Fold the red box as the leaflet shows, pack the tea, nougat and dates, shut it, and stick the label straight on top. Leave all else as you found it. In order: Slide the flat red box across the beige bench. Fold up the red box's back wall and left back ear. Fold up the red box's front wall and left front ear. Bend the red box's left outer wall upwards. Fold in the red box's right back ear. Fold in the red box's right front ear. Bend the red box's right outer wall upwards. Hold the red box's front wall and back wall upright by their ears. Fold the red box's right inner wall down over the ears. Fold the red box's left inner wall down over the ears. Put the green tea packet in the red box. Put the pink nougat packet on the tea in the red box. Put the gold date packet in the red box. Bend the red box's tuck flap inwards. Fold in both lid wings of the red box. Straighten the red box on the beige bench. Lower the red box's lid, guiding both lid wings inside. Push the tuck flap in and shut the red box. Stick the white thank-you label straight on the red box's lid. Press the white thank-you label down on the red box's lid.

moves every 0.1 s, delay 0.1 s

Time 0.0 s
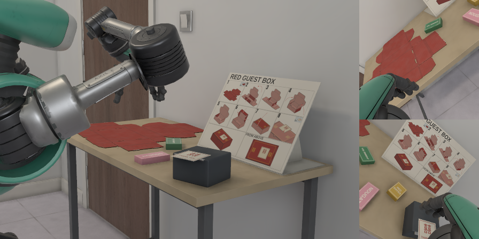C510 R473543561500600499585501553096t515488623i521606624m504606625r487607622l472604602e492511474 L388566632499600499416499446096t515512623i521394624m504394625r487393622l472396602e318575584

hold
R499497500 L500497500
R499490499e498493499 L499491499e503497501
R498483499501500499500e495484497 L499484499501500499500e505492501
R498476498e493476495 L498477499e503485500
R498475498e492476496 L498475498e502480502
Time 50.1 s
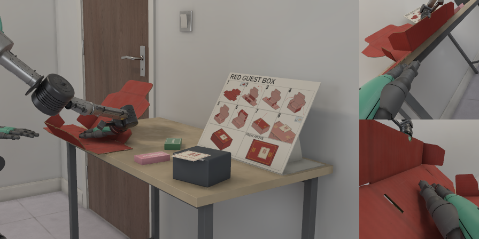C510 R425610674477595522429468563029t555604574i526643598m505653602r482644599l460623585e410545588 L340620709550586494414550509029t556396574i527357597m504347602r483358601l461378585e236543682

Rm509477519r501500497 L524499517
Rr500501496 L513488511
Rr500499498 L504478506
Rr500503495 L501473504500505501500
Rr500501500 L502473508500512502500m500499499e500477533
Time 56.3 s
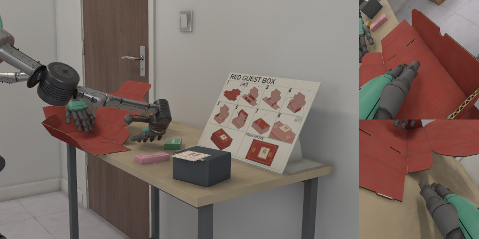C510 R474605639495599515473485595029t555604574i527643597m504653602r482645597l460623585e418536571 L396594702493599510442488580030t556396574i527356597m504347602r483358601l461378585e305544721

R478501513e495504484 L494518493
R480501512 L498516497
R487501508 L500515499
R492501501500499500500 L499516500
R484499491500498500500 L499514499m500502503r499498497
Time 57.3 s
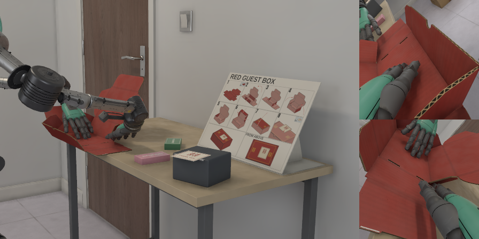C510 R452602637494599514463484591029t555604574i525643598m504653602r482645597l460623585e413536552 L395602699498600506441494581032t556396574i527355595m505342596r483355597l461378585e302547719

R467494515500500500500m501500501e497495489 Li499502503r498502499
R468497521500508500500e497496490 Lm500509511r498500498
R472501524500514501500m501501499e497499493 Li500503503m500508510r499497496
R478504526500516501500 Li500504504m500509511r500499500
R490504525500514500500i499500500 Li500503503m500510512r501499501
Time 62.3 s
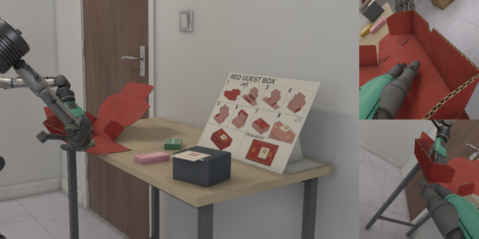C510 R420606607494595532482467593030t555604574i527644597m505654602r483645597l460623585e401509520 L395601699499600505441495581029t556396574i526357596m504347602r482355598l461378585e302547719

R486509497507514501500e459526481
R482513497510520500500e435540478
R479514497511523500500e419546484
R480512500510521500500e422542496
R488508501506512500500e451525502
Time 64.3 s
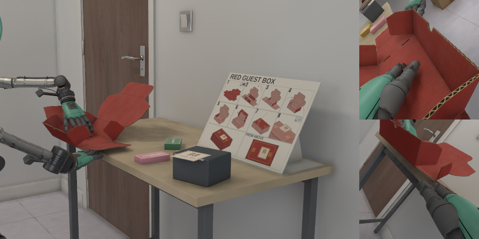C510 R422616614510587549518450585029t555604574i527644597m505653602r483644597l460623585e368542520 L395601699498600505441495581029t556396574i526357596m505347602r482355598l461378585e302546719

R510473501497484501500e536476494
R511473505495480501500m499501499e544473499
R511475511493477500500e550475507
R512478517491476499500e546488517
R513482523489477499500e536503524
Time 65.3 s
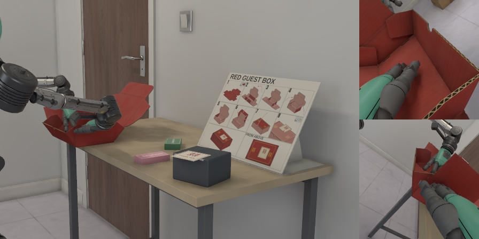C510 R430595628488596524455473585032t555604574i527643597m508658595r483644597l460623585e401534533 L395601699498600505441495581029t556396574i526357596m504347602r482355598l461378585e302546719

R514484492494498498500m495495506
R514482489495499498500m495495505
R514481488495498498500m497498501
R515480487495498497500m498500500
R516479486495498497500m500500501
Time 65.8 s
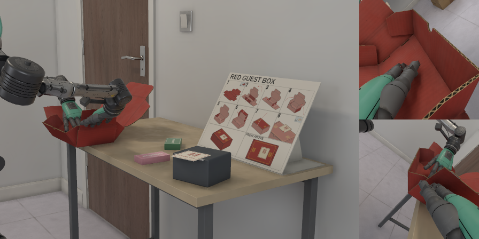C510 R438585622492599513449485584028t555604574i527643597m502650605r483644597l460623585e406528534 L395601699498600505441495581029t556396574i526357596m504347602r482355598l461378585e302546719

R516479486495498497500m501500500
R516480488495498498500m502502498
R515481492495498498500m502503496
R514481494495498498500 Lm501521519
R513481495496498498500
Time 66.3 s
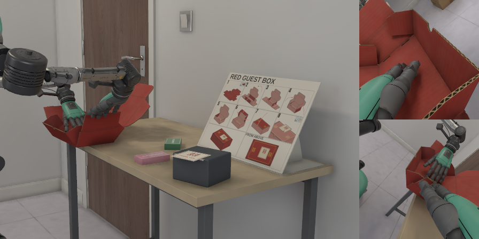C510 R446574616497600504445495583029t555604574i527643597m504652603r483644597l460623585e409524534 L395601699498600505441495581029t556396574i526357596m504346602r482355598l461378585e302546719

R510487496497498498500
R505495499 Lm501520518
Lm501521518
hold
R501500500
Lm500520517
hold
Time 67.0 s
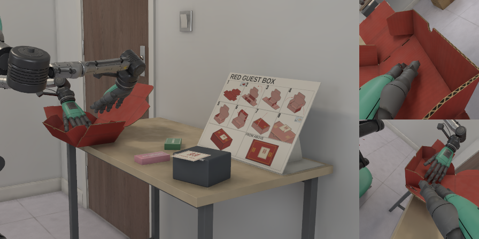C510 R448570615499600502443498582029t555604574i527643597m504653602r483644597l460623585e411523535 L395601699499600505441495581029t556396574i526357596m504347602r482355598l461378585e302546719

R502501500
hold
hold
R501499501 L498511503
R501489501 L503509508
R500479502 L510507514
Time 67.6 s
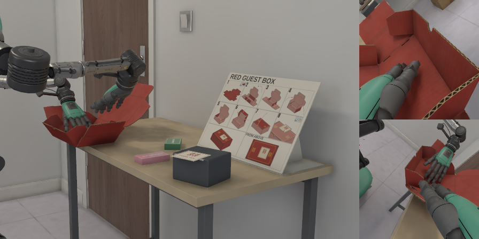C510 R449570615499600502443498582029t555604574i527643597m504653602r483644597l460623585e411523535 L396601699498600505441495581029t556396574i526357596m505346602r482355598l461378585e302546719

R496476506 L516507519
R492480513 L520507523m496520518
R487489518 L519508523m493520517
R484496522 L517507519i500499500m491520517
R482499523500499500500e504503507 L513497509m489519517
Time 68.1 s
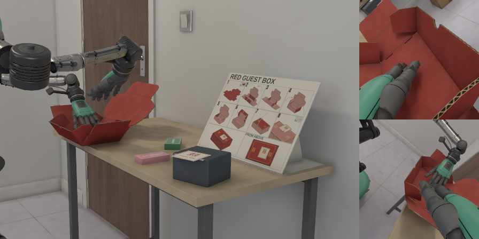C510 R444560620499600501443498582029t555604574i527643597m504653602r483644597l460623585e412522537 L404600707497600505443494582029t556396574i527357596m515348603r482355598l461378585e314544718

R483499523 L509486499m488518516
R483499522 L505476497i500501501m489515512
R482499522500500500500 L501469500m491512508
R481498522 L495466510501499501500m497495496
R480498522 L489468519499499500500m502486489
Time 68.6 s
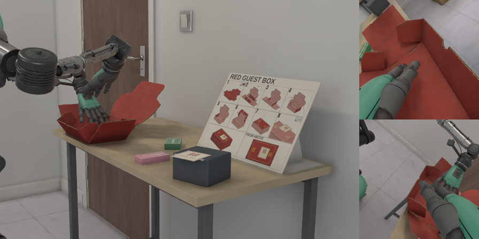C510 R435560631499600501442499582029t555604574i527643597m504653602r483644597l460623585e414524541 L408591708494599509442489581019t556396574i527357597m501367619r482355598l461378585e317541719

R481498522500499500500 L487468525498500499500m505485488
R482498522 L489467527498500499500m504490491e491485514
R482499522 L499466525498500498500m502493493e501483511
R481499521500500500500 L511465522497500498500m500495495
R481499521 L522468517497500498500m500497497
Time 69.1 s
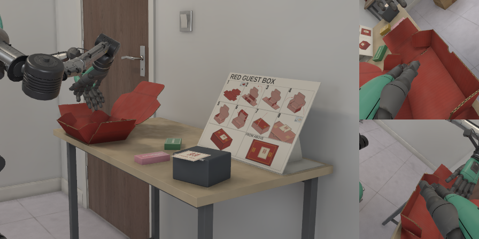C510 R425559642499600501442499581029t555604574i527643597m504653602r483644597l460623585e415529548 L403573719496600506441493581028t556396574i527357597m504350605r482355598l461378585e312534726

R483498520 L528471512497500498500
R489499513500500500500 L528475509497500499500
L523479507498500499500
L513488504
hold
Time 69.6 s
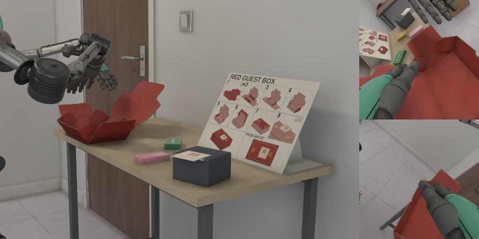C510 R418558650499600500442500581029t555604574i527643597m504653602r483644597l460623585e417532554 L417558726499600499442500581029t556396574i527357597m504347602r482355598l461378585e328524724

hold
hold
hold
hold
hold
R499500499
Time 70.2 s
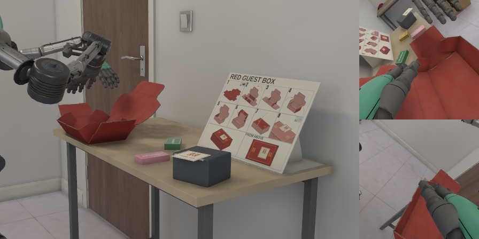C510 R418558650499600500442499581029t555604574i527643597m504653602r483644597l460623585e417532554 L417558726500600500442500581029t556396574i527357597m504347602r482355598l461378585e328524724

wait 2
L500499500
hold
Lt510507504i499504505m500502502r500501501
Lt522531520i499511512m501511510r501525518l500506506
Lt514561538i498526521m502525518r504571519l506542520
Lt480584544i498527519m502540519r507596484l515576501
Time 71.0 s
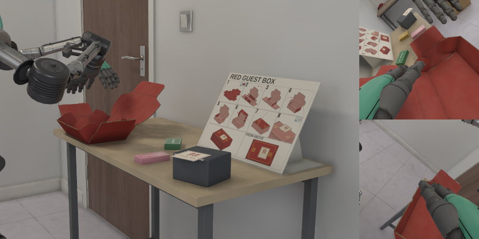C510 R418558650499600500442499581029t555604574i527643597m504653602r483644597l460623585e416532554 L417557726500600500441500581040t573414586i526364606m505354609r483372611l461382590e328524724

Lt441584530m501531511r506572449l516571470
Lt446557511m500520505l505538458
Lt472527499i499508503r501504478l506508473
R500500500 Lt490510497i500507503r501500494l504500493
Lt495504498m500501500l502500497
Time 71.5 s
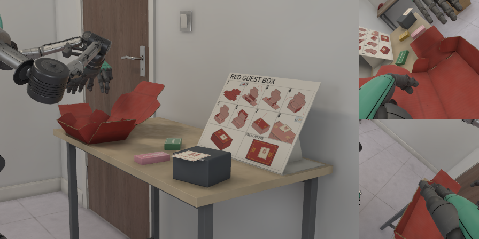C510 R418558650499600500442499581029t555604574i527643597m504653602r483644597l460623585e416532554 L417557726500600500442500581096t520508624i524390622m506393625r490460568l477461563e328524724

Rt501500500i500499501l500501498 Lt496502499i500502501r500500499
Rt515488507i500494507m501497504r500497504
Rt523461524i499485515m501484513r501469521l501489510
Rt508432541i498470523m502470520r504419514l507453521
Rt470414542i497470519m502465517r507404474l516423499
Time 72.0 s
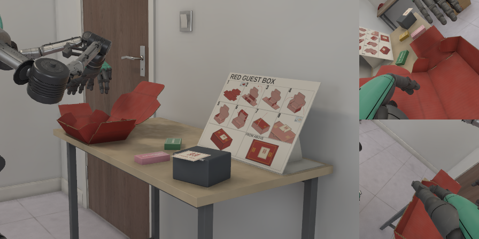C510 R418558650499600500442499581037t570590583i526637604m505647608r483635606l460621587e416532554 L417557726500600500441500581096t515512623i524395624m506394625r490460566l479461560e328524724

Rt441421525i498479511m501471510r506434451l516432465
Rt450452508i499491504r503478460l505465459
Rt473476498m500493501l506493475
Rt490492498r500500494l504500494
Rr500501496l502501497
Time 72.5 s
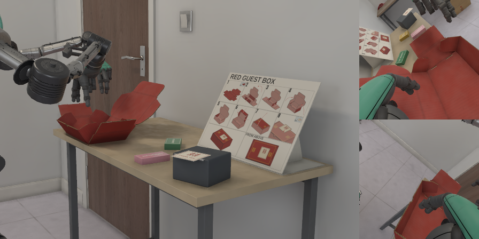C510 R418558650499600500442499581096t518490624i524606624m506607625r490539570l477538562e416532554 L417557726500600500441500581096t515512623i524395624m506394625r490460566l479461560e328524724

Rr500501497l501501498
hold
Rt500499500
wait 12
B499500500
B492500500
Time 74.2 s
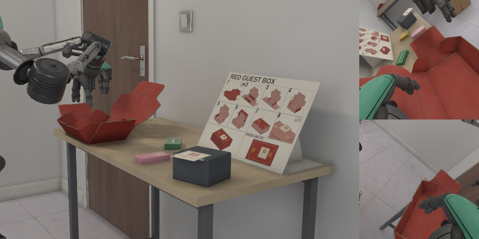C510 R418559650499600500442499581096t515488623i524606624m506607625r490540566l478539560e416532554 L417558726500600500441500581096t515512623i524395624m506394625r490460566l479461560e328524724

B481500501
B475500501
B479500500
hold
hold
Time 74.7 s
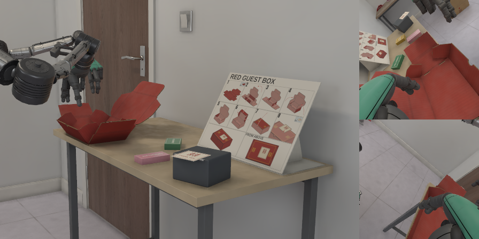C510 R409557643500600501442499581096t515488623i524606624m506607625r490540566l478539560e409532549 L408556720500600500441500581096t515512623i524395624m506394625r490460566l479461560e321524718

hold
L503502502 B499500500
hold
hold
hold
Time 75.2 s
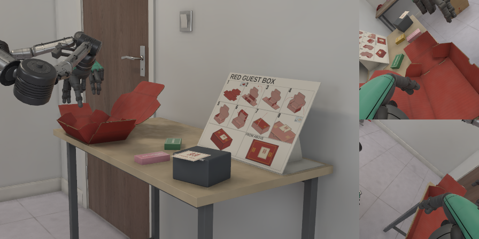C510 R410558644500600500442499581096t515488623i524606624m506607625r490540566l478539560e409532549 L409557720500600500441500581096t515512623i524395624m506394625r490460566l479461560e321524718

hold
hold
hold
hold
hold
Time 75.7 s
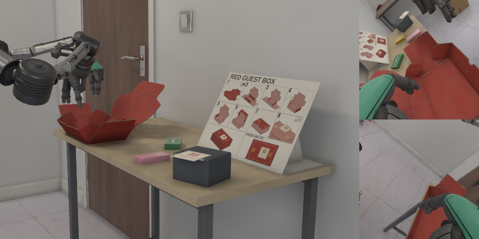C510 R410558644499600500442499581096t515488623i524606624m506607625r490540566l478539560e409532549 L409557721500600500441500581096t515512623i524395624m506394625r490460566l479461560e321524718

hold
hold
hold
hold
hold
hold
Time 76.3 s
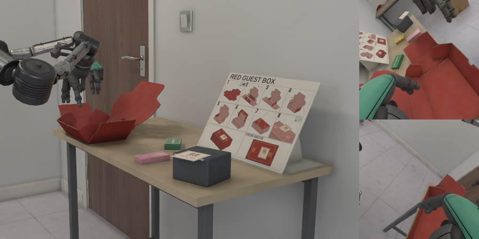C510 R410558644499600500442499581096t515488623i524606624m506607625r490540566l478539560e409532549 L409557721500600500441500581096t515512623i524395624m506394625r490460566l479461560e321524718

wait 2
R500503502504504496500t500505501i500492501m500495500 L504506504502501496500t500490502i500508501m500505500
R501507503508508492500t500510501i500486501m500489500 L507512507505503493500t500484502i500514501m500511500
R501509504510510490500t500512501i500486501m500488500 L509515508506504492500t500484501i500514501m500512500
R502508504511511490500t500513500i500488500m500488500 L510514508506504492500t499489500i500512500m500512500
R501509504511510490500t500513500i500488500m500488500 L509514509506503491500t499490500i500511500m500512500
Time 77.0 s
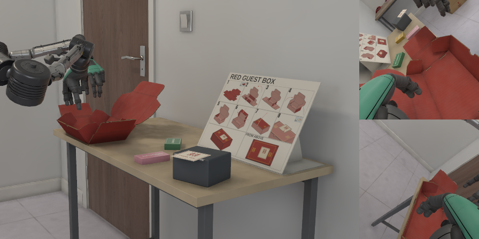C510 R411561646511599511451496587079t515499624i523591626m506595625r490540566l478539560e405531540 L413562724509599506445500584073t516496625i524410626m506405625r490460566l479461560e321525717

R501509505511510490500t500513500i500489500m500488500 L509515509506503491500t500488500i500511500m500512500
R501509505510510490500t500513500i500488500m500488500 L509515509506503492500t500488500i500512500m500512500
R501509505510510490500t500512500i500488500m500488500 L509515508506503492500t500490500i500511500m500512500
R501510505510510490500t500510500i500495500m500488500 L506517506504502494500t500492500i500506500m500511500
R501510505511510489500t500502500i500496500m500495500 L503517503502501497500t500497500i500504500m500505500
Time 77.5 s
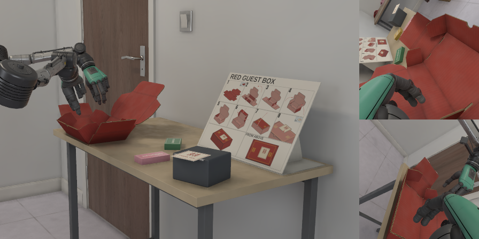C510 R413566649530592524465487593043t515517624i523574626m506578625r490540566l478539560e400532533 L418570729523596515449499586041t515481625i524426626m506423625r490460566l479461560e320528716

R501509505511510489500t500502500m500496500 L501510501t500500499m500501500
R501510505510510490500t500502499i500497499m500498499 Lt501493498i500505499m500504499r500500499l500499499
R501514504507508492500t501514497i499493498m500492497r500500498l501500498 Lt500499500i500500499m500502500r500501500
R500517502505505495500t499500500i500499500m500499500r500500499l501500500 Lt500495499i500502499m500503499r500500499l500500499
R501512500t500508499i500496500m500496500r500500499l500500499 Lt500502501i500498501m500499501r500500501l500500501
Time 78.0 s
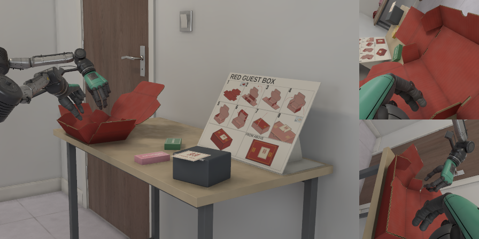C510 R414571652549581533478475594027t516525623i523567625m506568624r490540566l479539559e391541530 L419574729525595516450498587028t515474624i524432625m506431625r490460566l479461559e320530715

Rt499495501i501504501m500504501r500500501l500500501
R500500500500500499500m500503501 L500500500
Rt500495501 Lt500501500
hold
hold
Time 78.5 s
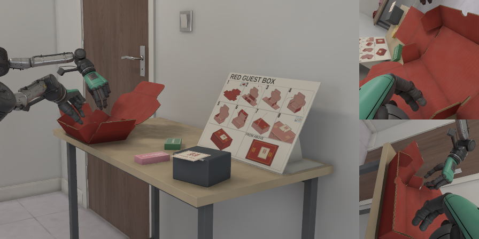C510 R414574652552579534480473594031t515524624i524570625m506570626r490540566l479539560e388543530 L419574729525595516450498587031t515476624i524430626m506430626r490460566l478461560e320530715

Lm500500499
R500499501 L500499499
R501499501 L501499499
hold
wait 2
R503504499t500505500i500495500m500495500 L497504498501501499500t500495500i500507499m500504500
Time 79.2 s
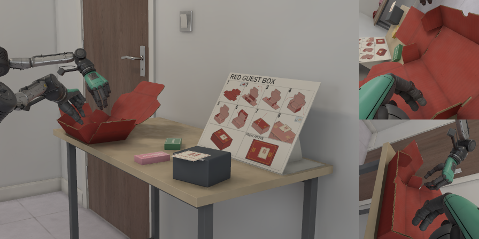C510 R414574653552579534480473594031t515524624i524570625m506570626r490540566l479539560e388543530 L419574729525595516450498587031t515476624i524430626m506430625r490460566l478461560e320530715

R506508498 L494509496
R508512501i500495500m500494500 L497514498i500506500m500504500
R509513504t500504500i500495500m500494500 L502515501t500496500i500504500m500504500
R508512505i500495500m500494500 L504515502t500496500i500504500m500504500
R507510504t500504500i500495500m500494500 L504512502t500496500i500505500m500504500
